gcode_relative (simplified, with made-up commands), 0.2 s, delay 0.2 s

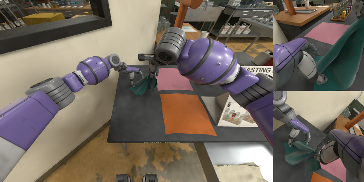R 526 -81 1018, 0 0 -100, 100 0 0, 0, tips 17 43 123, 21 59 124, 4 50 125, -13 52 121. L 604 -12 890, -28 -32 -90, -75 66 -1, 66, tips 15 -6 124, 21 -87 125, 4 -88 125, -13 -88 121. Base. Head 0 50. Camera 156 0 1330, 64 0 -77, 0 -100 0

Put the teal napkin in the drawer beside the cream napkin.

T2 G91 G1 X0.0 Y0.0 Z0.0 A0.0 B0.0 C0.0 S50.4
T2 M100 (thumb) 0.1 -3.4 0.0
T2 M100 (index) 0.0 3.6 0.0
T2 M100 (middle) 0.0 4.7 0.0
T2 M100 (ring) 0.0 4.7 0.0
